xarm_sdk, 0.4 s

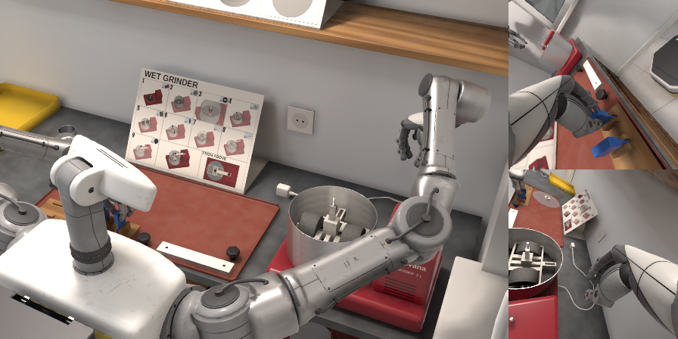R 776 -353 319, 0 0 -100, 53 85 0, 20, tips 16 33 134, 26 69 135, 7 69 135, -11 43 72. L 499 335 78, 24 2 -97, -8 100 1, 9, tips 16 -35 134, 25 -60 135, 7 -60 135, -11 -44 66. Base. Camera -511 -596 1197, 72 37 -59, 46 -89 1
right.set_servo_cartesian([775.6, -353.3, 319.5, -179.9, 0.1, 148.1])
right.set_gripper_position(161)
right.move_thumb(15.6, 32.8, 134.2)
right.move_index(25.6, 68.5, 135.3)
right.move_middle(7.2, 68.7, 135.2)
right.move_ring(-11.0, 43.3, 71.6)
left.set_servo_cartesian([498.6, 335.3, 77.6, 179.7, 13.9, -175.7])
left.set_gripper_position(73)
left.move_thumb(16.0, -35.0, 133.8)
left.move_index(25.0, -60.1, 135.1)
left.move_middle(7.3, -60.0, 134.9)
left.move_ring(-10.7, -43.5, 65.8)
base.move(0.0, 0.0, 0.0)

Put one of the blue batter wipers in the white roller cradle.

right.set_servo_cartesian([775.7, -353.1, 319.5, -180.0, 0.1, 148.1])
right.move_thumb(16.2, 32.8, 134.3)
right.move_index(25.6, 69.3, 135.3)
right.move_middle(7.1, 69.1, 135.2)
left.set_servo_cartesian([499.6, 333.0, 111.7, 179.7, 13.9, -175.7])
left.set_gripper_position(0)
left.move_thumb(17.7, -53.7, 127.6)
left.move_index(23.2, -50.4, 131.2)
left.move_middle(6.4, -51.0, 130.7)
left.move_ring(-10.7, -44.7, 61.9)
